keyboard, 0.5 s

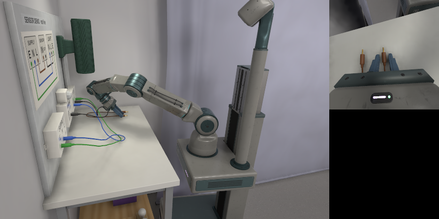R -253 492 1214, 66 75 6, 8 1 -100, 25. Base. Camera 507, 1 35 94, 100 -3 0

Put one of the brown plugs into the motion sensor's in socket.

> r1 q1 x25
